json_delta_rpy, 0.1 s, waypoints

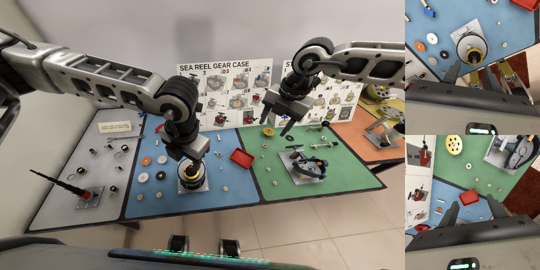R 439 -203 982, 0 0 -100, -68 -73 0, 64. L 303 60 958, 0 0 -100, -50 -87 0, 52. Base. Head 4 50. Camera 117 5 1303, 64 5 -77, 7 -100 0

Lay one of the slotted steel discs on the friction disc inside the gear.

{"right": {"position": {"x": -0.4, "y": 0.9, "z": -0.2}, "rotation": {"roll": -0.1, "pitch": 0.0, "yaw": -0.5}}, "left": {"position": {"x": 0.0, "y": 68.9, "z": -11.4}, "rotation": {"roll": 0.1, "pitch": 0.1, "yaw": 0.5}}, "base": {"forward": 0.8, "left": -0.1, "turn_left": 0.0}, "head": {"pan": -0.5, "tilt": -0.2}}
